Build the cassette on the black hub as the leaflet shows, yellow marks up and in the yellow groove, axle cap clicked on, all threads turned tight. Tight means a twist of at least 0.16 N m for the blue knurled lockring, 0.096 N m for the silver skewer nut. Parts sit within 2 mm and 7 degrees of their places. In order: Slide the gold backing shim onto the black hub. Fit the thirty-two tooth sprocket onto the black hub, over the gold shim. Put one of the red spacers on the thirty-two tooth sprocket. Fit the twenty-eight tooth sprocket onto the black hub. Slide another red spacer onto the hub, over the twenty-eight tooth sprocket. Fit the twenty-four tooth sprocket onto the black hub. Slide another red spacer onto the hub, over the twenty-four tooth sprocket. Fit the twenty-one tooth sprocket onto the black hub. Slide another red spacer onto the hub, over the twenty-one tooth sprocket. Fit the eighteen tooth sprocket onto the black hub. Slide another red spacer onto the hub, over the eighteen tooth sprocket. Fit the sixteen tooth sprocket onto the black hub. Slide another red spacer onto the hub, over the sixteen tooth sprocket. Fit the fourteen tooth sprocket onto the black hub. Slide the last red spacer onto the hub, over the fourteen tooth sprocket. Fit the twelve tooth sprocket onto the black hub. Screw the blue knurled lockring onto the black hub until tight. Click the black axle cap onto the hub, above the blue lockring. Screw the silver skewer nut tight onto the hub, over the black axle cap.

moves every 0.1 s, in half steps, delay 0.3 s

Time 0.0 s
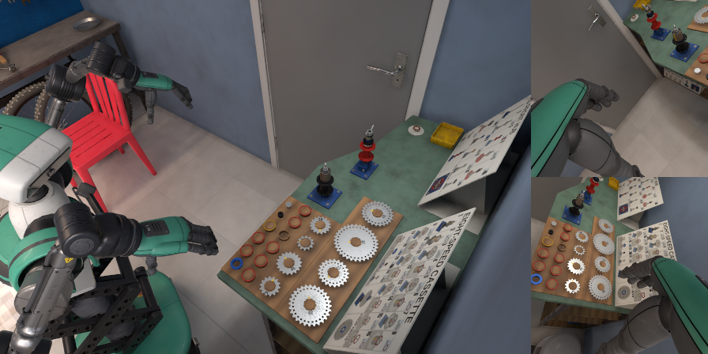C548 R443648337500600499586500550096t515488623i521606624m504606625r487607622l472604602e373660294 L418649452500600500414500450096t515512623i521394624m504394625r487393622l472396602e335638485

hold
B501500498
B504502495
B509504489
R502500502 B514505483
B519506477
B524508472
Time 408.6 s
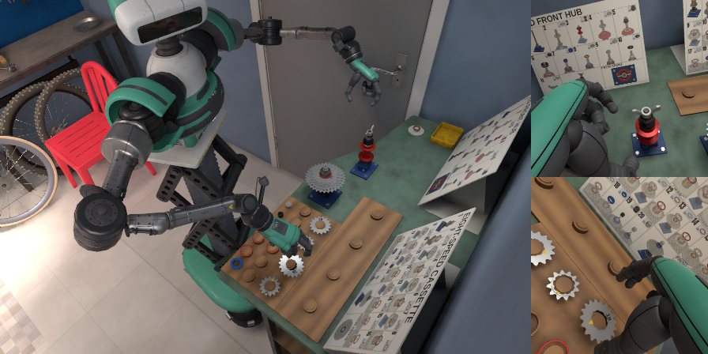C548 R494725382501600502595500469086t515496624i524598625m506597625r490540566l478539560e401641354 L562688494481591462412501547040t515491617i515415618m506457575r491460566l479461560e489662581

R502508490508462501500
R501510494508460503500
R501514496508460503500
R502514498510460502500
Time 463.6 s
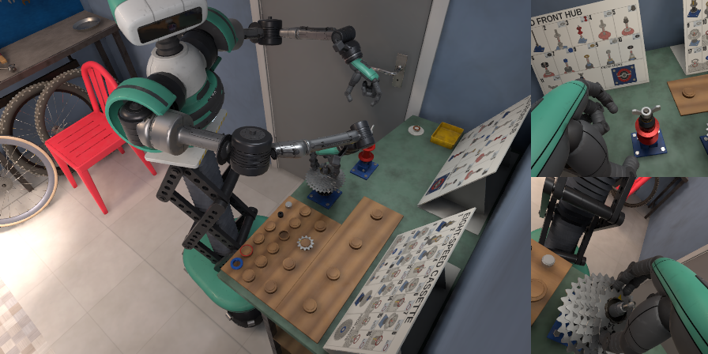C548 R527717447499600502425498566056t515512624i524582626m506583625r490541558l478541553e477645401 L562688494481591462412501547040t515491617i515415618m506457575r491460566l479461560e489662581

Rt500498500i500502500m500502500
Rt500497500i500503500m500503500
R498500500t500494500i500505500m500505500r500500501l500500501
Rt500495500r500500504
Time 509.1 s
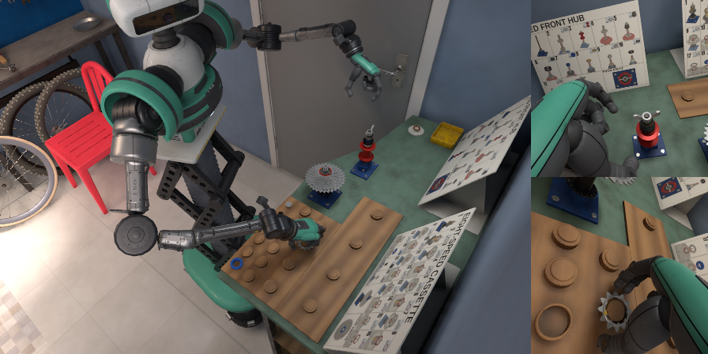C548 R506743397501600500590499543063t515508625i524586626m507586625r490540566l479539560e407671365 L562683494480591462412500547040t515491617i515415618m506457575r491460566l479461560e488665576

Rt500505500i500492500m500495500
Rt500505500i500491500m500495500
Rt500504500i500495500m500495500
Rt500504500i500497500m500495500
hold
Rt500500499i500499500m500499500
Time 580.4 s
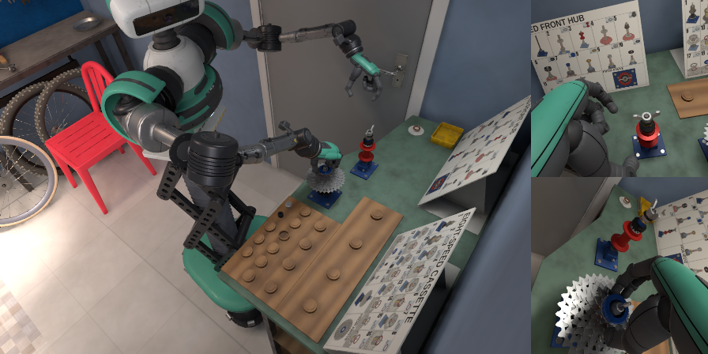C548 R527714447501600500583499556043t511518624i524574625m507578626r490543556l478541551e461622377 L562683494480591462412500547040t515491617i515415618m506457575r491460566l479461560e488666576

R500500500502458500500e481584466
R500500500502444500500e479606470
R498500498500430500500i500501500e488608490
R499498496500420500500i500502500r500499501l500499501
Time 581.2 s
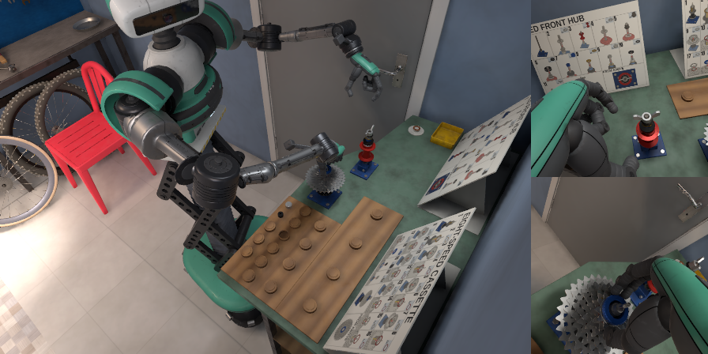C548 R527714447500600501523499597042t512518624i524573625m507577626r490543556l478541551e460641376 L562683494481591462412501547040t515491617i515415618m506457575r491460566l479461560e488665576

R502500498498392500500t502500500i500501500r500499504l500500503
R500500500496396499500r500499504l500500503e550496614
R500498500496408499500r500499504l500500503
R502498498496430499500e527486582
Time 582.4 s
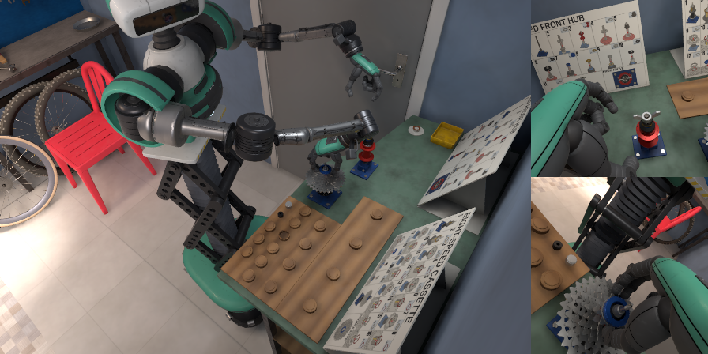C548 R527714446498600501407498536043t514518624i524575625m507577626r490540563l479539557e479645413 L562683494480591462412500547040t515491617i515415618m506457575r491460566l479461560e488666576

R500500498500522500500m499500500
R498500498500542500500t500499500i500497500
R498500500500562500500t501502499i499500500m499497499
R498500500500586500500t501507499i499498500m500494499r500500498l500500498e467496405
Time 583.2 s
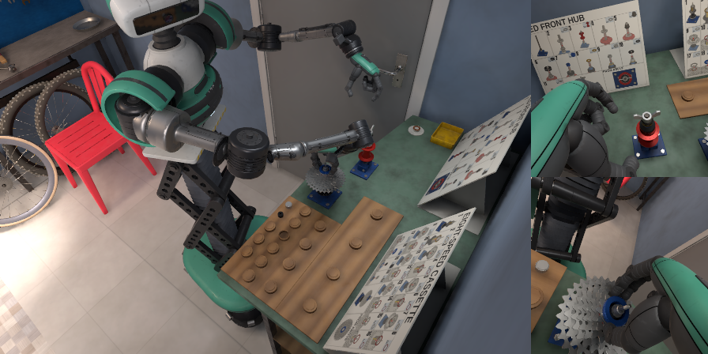C548 R527714447498600501439499579036t514522624i523571625m506576626r490540565l479539559e475645400 L562683494480591462412500547040t515491617i515415618m506457575r491460566l479461560e488666576

R500500500502610498500t503511498m499492498l501501498e452446435
R500498500502588498500t503512498i499494499m499491498r500500497l501501498
R498498498502564498500t504513498i499493499l500500498
R500500500500552498500r499500497l500500498e498440498
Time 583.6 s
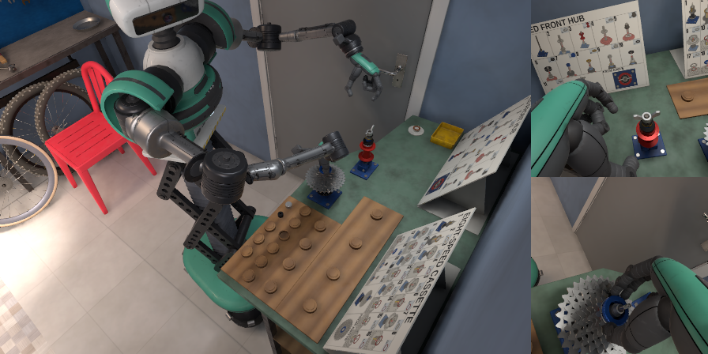C548 R527714447500600501514499599036t513523624i524572625m507576626r491540561l479540556e463641380 L562683494480591462412500547040t515491617i515415618m506457575r491460566l479461560e488666576

R500500498500548500500
R498500498500546500500r500501498l500501498e511438518
R498500498500546500500e505470509
R498500502500546502500e495512491
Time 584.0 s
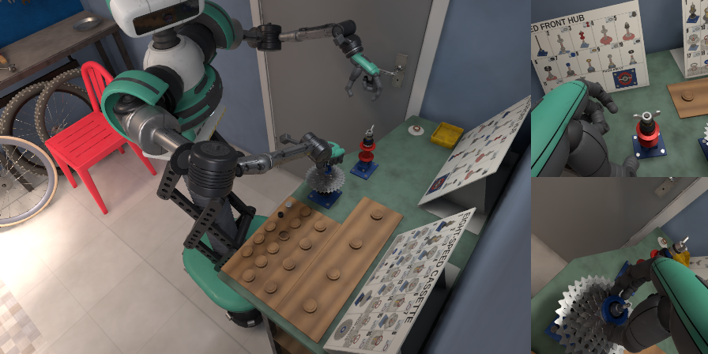C548 R527714447501600502556498582035t512523624i524571626m506576626r490540558l479540553e460630375 L562683494480591462412500547040t515491617i515415618m506457575r491460566l479461560e488666576

R500500502500548502500r499501499l500501499
R500500500498548500500
R500500498498558500500
R502500498500582500500r500502499e511544510
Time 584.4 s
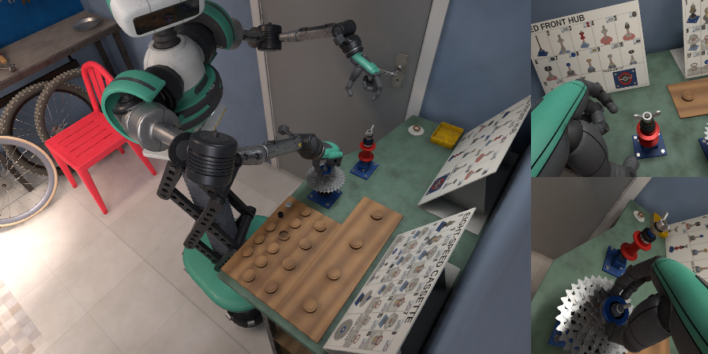C548 R527714447501600502577498564035t512524624i524572626m506576626r490541557l479541552e460624376 L562683495480591462412500547040t515491617i515415618m506457575r491460566l479461560e488666576

R504502501500604500500
R504500501500612498500e544542554
R504500501498614500500
R504502501498616500500e553536582
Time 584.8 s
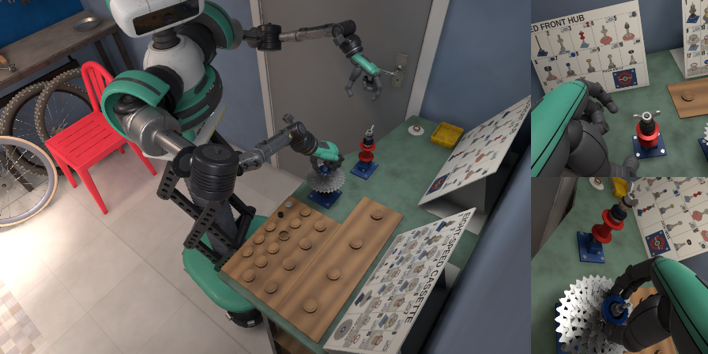C548 R527714447501600501599499516035t512523624i524571626m506575626r490543556l478542551e460633375 L562683494480591462412500547040t515491617i515415618m506457575r491460566l479461560e488666576

R502502500498616500500
R504502499498614500500e540540588
R504502499500614502500
R504502499500614502500e524538587
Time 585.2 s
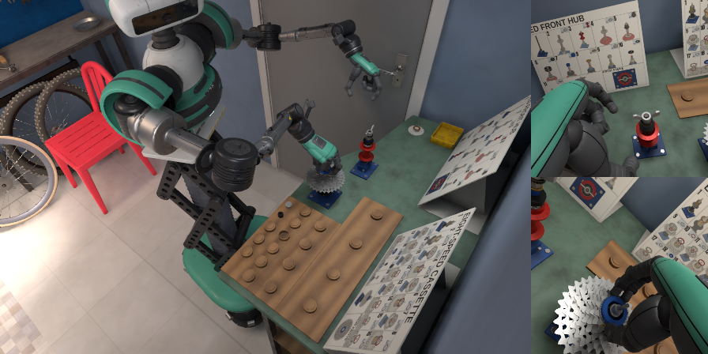C548 R527714447502600500580498440033t512522624i524570625m506570625r490543556l478542551e469641387 L562683494480591462412500547040t515491617i515415618m506457575r491460566l479461560e488665576

R503502496500610502500e519526580
R501502496500598502500e515508567
R501502496500574502500e510500548
R503502496500540502500
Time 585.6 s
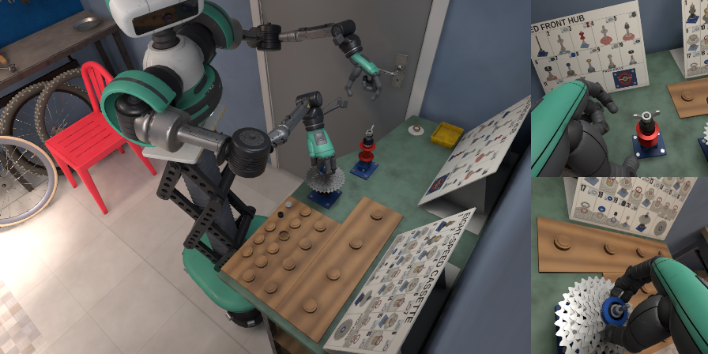C548 R527714447501600498513498401033t511522624i524569625m506570625r490543556l478542551e476649404 L562683494481591462412501547040t515491617i515415618m506457575r491460566l479461560e488666576

hold
R500502498
hold
Rt503509498i500498499m500498499
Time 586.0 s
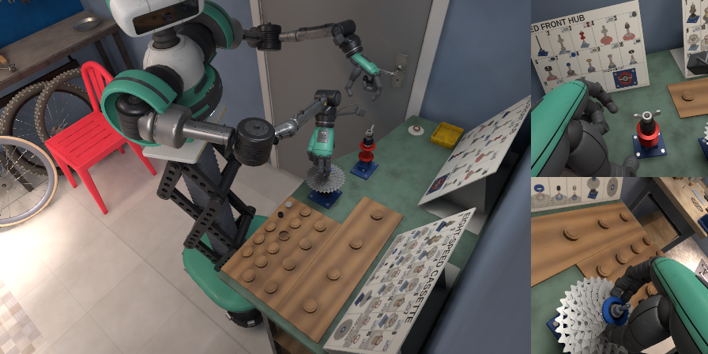C548 R528714447500600497470497405033t511522624i524569625m506571625r490543556l478542551e478650414 L562683495480591462412500547040t515491617i515415618m506457575r491460566l479461560e488666576

R503502496502498500500t500501500i500499500m500499500
R501502496502490500500t500499500i500501500m500501500
R500502498502476502500t500498500i500502500m500502500
R500502500500454502500t501499500i500503500m500503500
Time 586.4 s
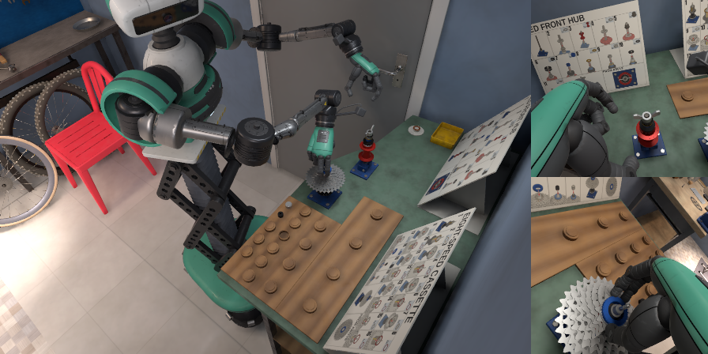C548 R527714447500600497470497405033t511522624i524570625m506571625r490543556l478542551e478650415 L562683494480591462412500547040t515491617i515415618m506457575r491460566l479461560e488666576

R500502502500424502500t500498500i500503500m500503500e495472455
R498502502500402502500t500497500i500503500m500504500
R496502501500394502500t499497500m500504501e484458426
R496500501500392502500t499497500
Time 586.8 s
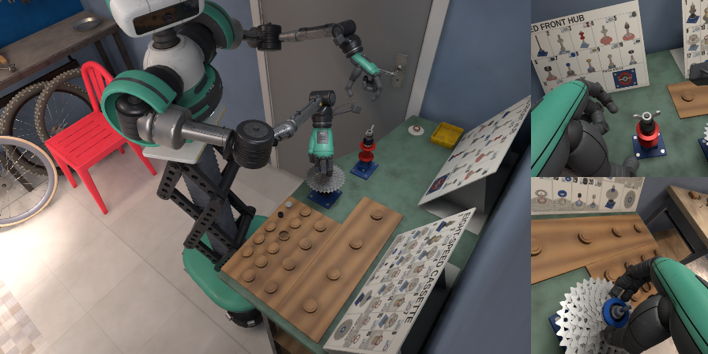C548 R528714447501600498493498400038t511519624i524572625m506573624r490543556l478542551e478649411 L562683494480591462412500547040t515491617i515415618m506457575r491460566l479461560e488666576

R496500501500392500500m500499500e472458424
R498500500500394500500
R498498500500394500500e456460422
R498498500500392502500t499501500
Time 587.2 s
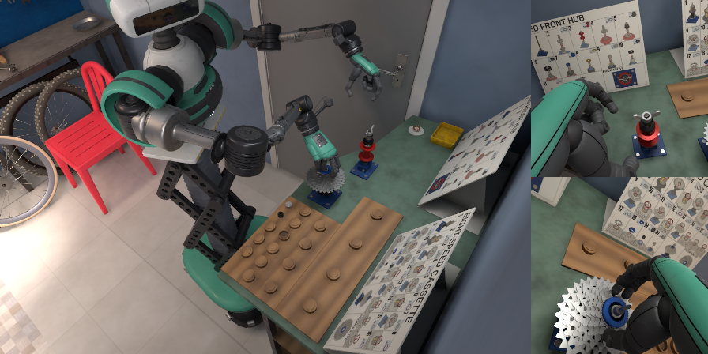C548 R528715447501600498564498423044t511516624i524574625m506577625r490543556l478542551e475641398 L562683494480591462412500547040t515491617i515415618m506457575r491460566l479461560e488666576

R496498499502392500500t500501500e452468437
R496498499502394500500t501501500i500501500r500499502l500499501
R496498499502400500500
R498500498502408502500t501501500e492442497 Le502500500
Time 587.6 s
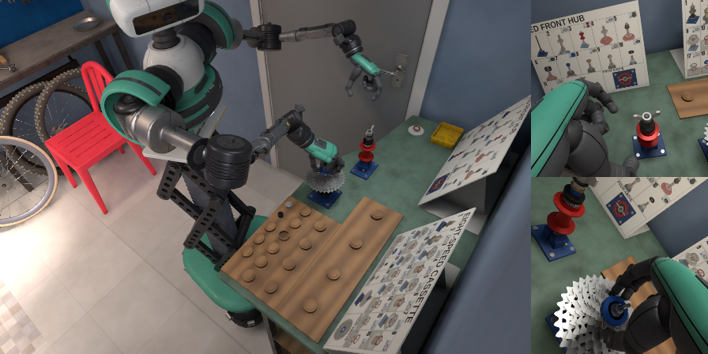C548 R527715447501600499599498488044t510516624i524574625m506575625r490543556l478542551e467634383 L562683494480591462412500547040t515491617i515415618m506457575r491460566l479461560e488665576

R500498498502428500500l501500501
R500498498502448500500m501496500
R502498498502460500500e511470520
R504498499500464500500m501495499
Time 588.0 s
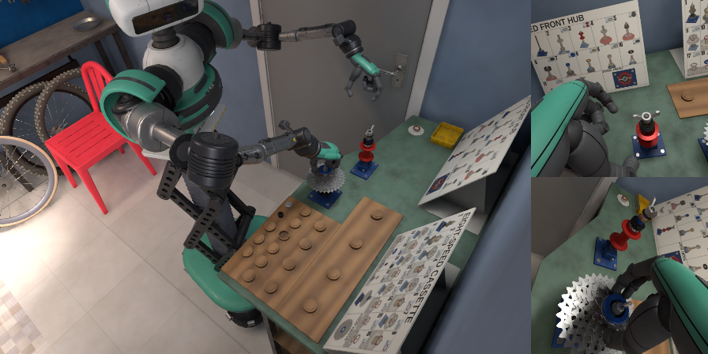C548 R526715447501600500588499548045t511516624i524575625m505578625r490542557l478541552e461625376 L562683494480591462412500547040t515491617i515415618m506457575r491460566l479461560e488665576

R500498498500464500500m500496499e485562469
R498498500500456500500e476592462
R498500498500440500500r500500501l500500501e480612474
R500500498500428500500t501500500m500501500r500499502
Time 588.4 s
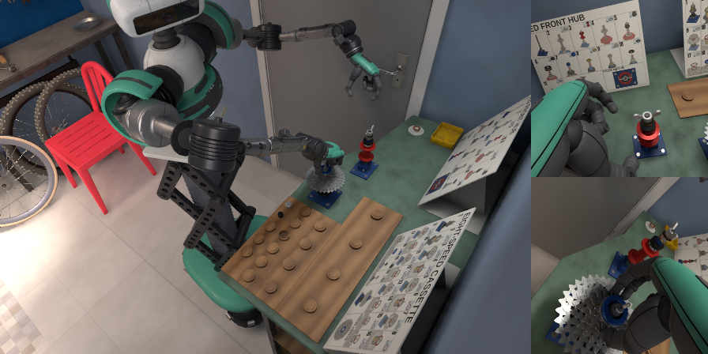C548 R527714447501600501567499574044t511517624i524575625m506575625r490542558l478541553e463619379 L562684495480591462412500547040t515491617i515415618m506457575r491460566l479461560e488665576

R500500498500416500500m500502500l500499501
R500502500500402500500l500499501
R500502500500394500500
R500502500500392502500m500501501e559520593
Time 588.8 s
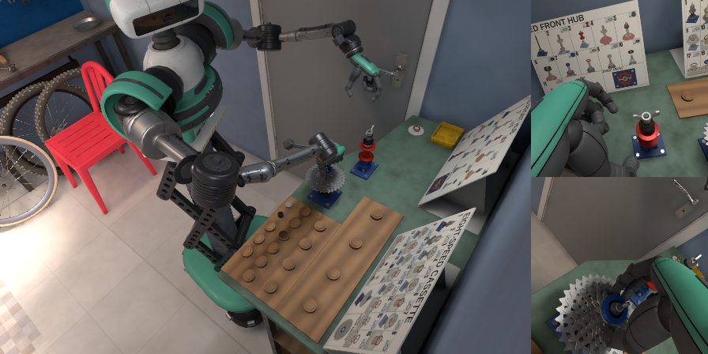C548 R527714447500600501527499596043t512517624i524575625m506574625r490542559l478541553e459638375 L562683494480591462412500547040t515491617i515415618m506457575r491460566l479461560e488666576

R500500498498392502500
R502500498498392500500
R502502500496400499500e546494611
R502502500496412499500
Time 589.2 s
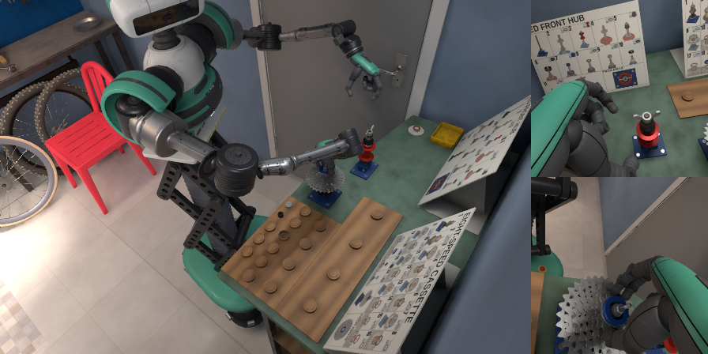C548 R527714447499600503454497589043t512517624i524575625m506575625r490541560l478540554e469646388 L562683494480591462412500547040t515491617i515415618m506457575r491460566l479461560e488665576

R503500496494438499500e520488572
hold
R503498496496492497500t500501500
Rr500500501l501500501
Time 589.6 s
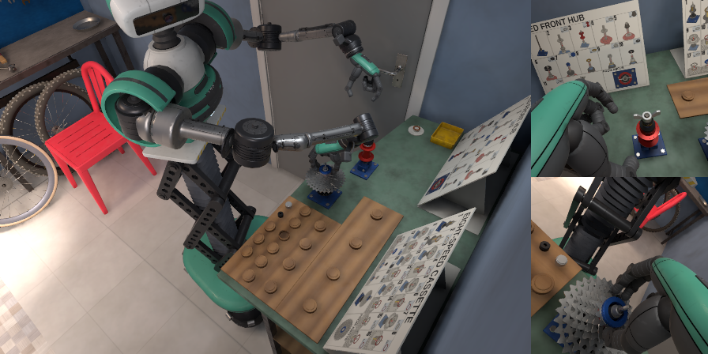C548 R527714447498600503409497542044t513517624i524575625m506575625r490541560l478540554e478646409 L562683494480591462412500547040t515491617i515415618m506457575r491460566l479461560e488665576

Rt502501500m500499500r500499503l501499503
R500500500498502500500t502506500i500496500m500495500r500499506l501499505
R500500500498504500500m500499500
R500500500500510500500i500496500
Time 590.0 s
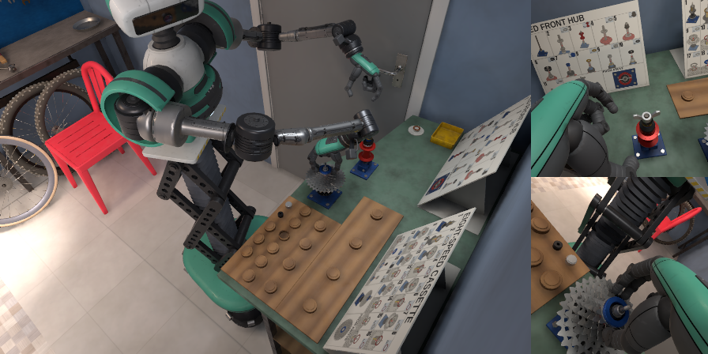C548 R527714446498600501406498535044t513517624i524575625m506576625r490541560l478540555e479645413 L562683494480591462412500547040t515491617i515415618m506457575r491460566l479461560e488665576

R500502500500516500500t501501500i500496500
R500502500500532500500t501503499i500499500m500497499
R498502500500552500500t501508498i499497499m500494498r500500498l500500499
R498502498500578500500t502514498i499494499m500492498r500500497l500500497e474498414
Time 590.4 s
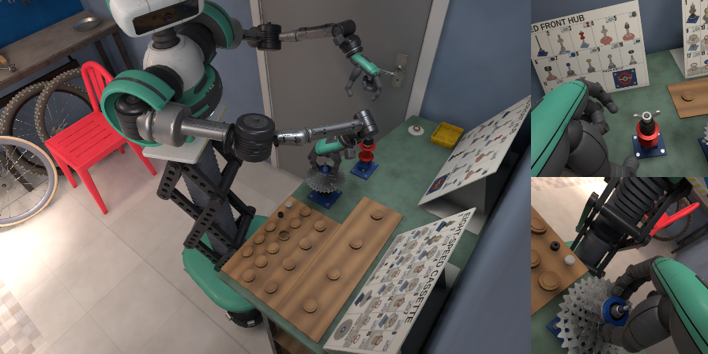C548 R527714446498600501408498540038t514521624i524572625m506576626r490540566l479539559e479645412 L562683494480591462412500547040t515491617i515415618m506457575r491460566l479461560e488665576

R498500498502598498500t502514497m500492498
R498500498502610498500r500500497l501500497e443492383
R498500498502614498500r500500497l501501498
R500500498500616498500l501501498e437474406
